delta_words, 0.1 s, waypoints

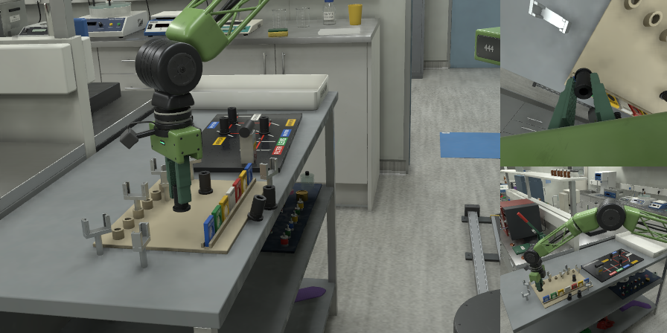R -148 453 1179, 0 100 0, -53 0 85, 24. Base. Camera 546, -2 32 95, 100 6 0

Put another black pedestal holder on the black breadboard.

R right 6 up 40 away 26 tipaway 0 close 8 B500500500
